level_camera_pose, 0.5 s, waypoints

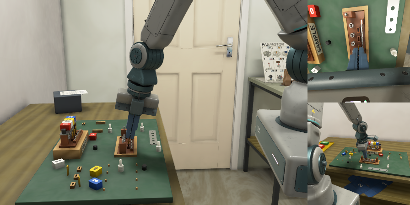R -67 289 782, -21 97 9, 98 21 8, 1. Base. Camera 354, 0 25 97, 100 0 0
R483572446479597509598521508001 B500500500

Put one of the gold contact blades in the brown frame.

R483574445479597509598521508000
